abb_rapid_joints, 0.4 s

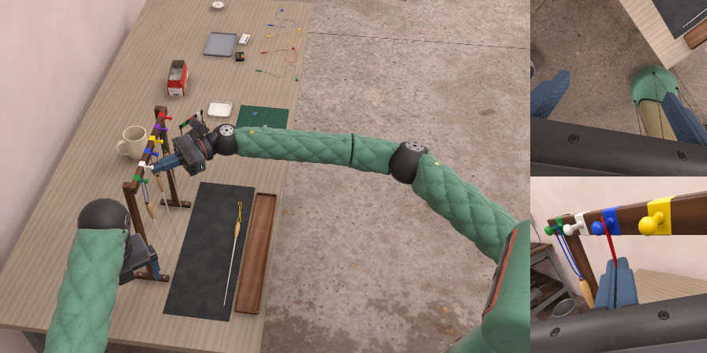R joints 81 7 -79 66 -20 33 -81, 911 344 358, 0 100 -1, 100 0 0, 0. L joints 2 111 13 117 115 -93 30, 558 533 440, 0 0 -100, 0 -100 0, 110. Torso joints 713. Camera -73 574 1398, 58 -33 -74, -49 -87 0
T_ROB_R: MoveAbsJ [80.8,7.0,-79.3,66.3,-20.2,32.7,-81.1], vmax, fine, tool0;
T_ROB_R: g_MoveTo 0.2;
T_ROB_L: MoveAbsJ [2.4,110.5,12.7,117.5,114.8,-93.0,30.1], vmax, fine, tool0;
T_ROB_L: g_MoveTo 110.0;
Set_torso [713.4];

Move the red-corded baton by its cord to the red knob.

T_ROB_R: MoveAbsJ [81.4,8.5,-79.5,68.8,-20.3,31.6,-80.0], vmax, fine, tool0;
